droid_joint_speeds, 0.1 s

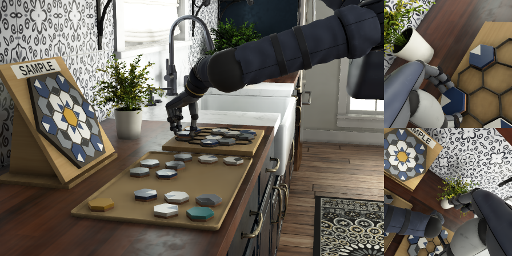R joints 127 14 -84 101 91 -96 87, 440 34 1329, 0 0 -100, 100 0 0, 96, tips 15 -12 123, 21 106 124, 4 106 125, -13 107 122, -28 104 102. L joints 72 14 -87 84 45 -61 50, 588 -61 956, 0 0 -100, -88 47 0, 41, tips 15 -18 124, 24 -74 125, 7 -74 125, -10 -42 56, -22 -42 51. Torso joints 777. Camera 148 1341 1283, 28 -94 -21, -96 -28 0

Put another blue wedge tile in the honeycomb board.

[0.00, 0.01, 0.00, 0.01, 0.00, 0.00, 0.00, 0.00, 0.000, 0.000, 0.000, 0.000, 0.000, 0.000, 0.000, 0.000, 0.000, 0.000, 0.000, 0.000, 0.000, 0.000, 0.000, -0.03, -0.03, -0.01, -0.04, -0.04, 0.03, 0.01, 0.72, -0.004, 0.045, 0.010, 0.003, -0.019, 0.005, 0.002, -0.026, 0.010, 0.000, 0.000, 0.000, 0.000, 0.000, 0.000, 0.000]
